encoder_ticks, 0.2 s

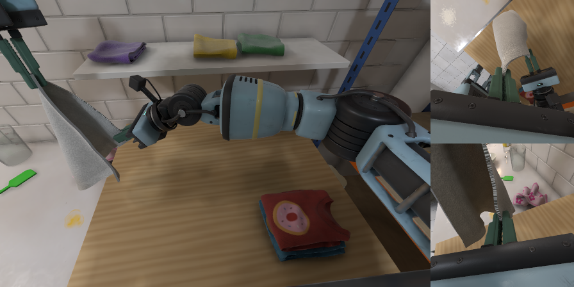R joints 105 9 -92 83 -82 27 -13, 519 192 1077, 16 86 -49, 98 -18 1, 4. L joints 148 39 -113 77 129 -105 75, 486 269 1243, -17 -9 -98, 61 -79 -3, 3. Torso joints 471. Base. Head -6 45. Camera 152 -8 1393, 71 -7 -70, -10 -100 0
3243,2148,1005,2987,1119,2358,1899,4,3730,2487,762,2925,3514,855,2903,3,471,0,0,2048,1984,2557

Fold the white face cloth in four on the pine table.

3268,2149,1005,2989,1136,2404,1905,6,3725,2490,773,2936,3498,848,2851,1,471,0,0,2048,1984,2557
